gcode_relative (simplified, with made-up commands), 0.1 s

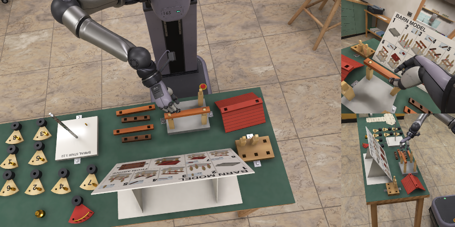R 551 -33 162, 2 45 -89, 100 2 3, 9, tips 13 24 104, 13 55 105, 5 37 62, -8 34 55. Base. Camera 966 -33 958, -44 -3 -90, 11 99 -9

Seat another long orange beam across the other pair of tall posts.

G91 G1 X-10.1 Y-19.8 Z-5.2 A-1.1 B0.2 C0.2 S12.0
